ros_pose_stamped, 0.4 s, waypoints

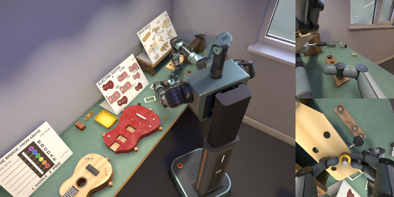R 665 -91 142, 0 0 -100, -100 6 0, 26, tips 0 -22 129, 12 21 131, -12 21 130. L 568 -107 81, 9 -99 -5, -99 -9 -9, 57, tips 0 -28 107, 12 -104 128, -12 -100 131. Base. Camera -714 689 1497, 63 -23 -74, -41 -91 -6
right_pose: {position: {x: 0.6650, y: -0.0914, z: 0.1421}, orientation: {x: 0.685, y: -0.728, z: -0.001, w: 0.002}}
right_gripper: {position: 0.0256}
right_thumb: {thumb_x: 0.0000, thumb_y: -0.0220, thumb_z: 0.1293}
right_index: {index_x: 0.0115, index_y: 0.0207, index_z: 0.1306}
right_middle: {middle_x: -0.0115, middle_y: 0.0207, middle_z: 0.1302}
left_pose: {position: {x: 0.5682, y: -0.1071, z: 0.0813}, orientation: {x: 0.514, y: -0.513, z: 0.528, w: 0.440}}
left_gripper: {position: 0.0567}
left_thumb: {thumb_x: 0.0000, thumb_y: -0.0281, thumb_z: 0.1066}
left_index: {index_x: 0.0115, index_y: -0.1038, index_z: 0.1280}
left_middle: {middle_x: -0.0115, middle_y: -0.1000, middle_z: 0.1313}
base: {forward: 0.0000, left: 0.0000, turn_left: 0.000}

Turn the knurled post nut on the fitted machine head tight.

right_pose: {position: {x: 0.6648, y: -0.0918, z: 0.1419}, orientation: {x: 0.700, y: -0.714, z: -0.002, w: 0.003}}
right_gripper: {position: 0.0200}
right_thumb: {thumb_x: 0.0000, thumb_y: -0.0180, thumb_z: 0.1293}
right_index: {index_x: 0.0115, index_y: 0.0167, index_z: 0.1306}
right_middle: {middle_x: -0.0115, middle_y: 0.0167, middle_z: 0.1303}
left_pose: {position: {x: 0.5684, y: -0.1069, z: 0.0820}, orientation: {x: 0.512, y: -0.516, z: 0.531, w: 0.436}}
left_gripper: {position: 0.0578}
left_thumb: {thumb_x: 0.0000, thumb_y: -0.0281, thumb_z: 0.1070}
left_index: {index_x: 0.0115, index_y: -0.1075, index_z: 0.1242}
left_middle: {middle_x: -0.0115, middle_y: -0.1002, middle_z: 0.1311}
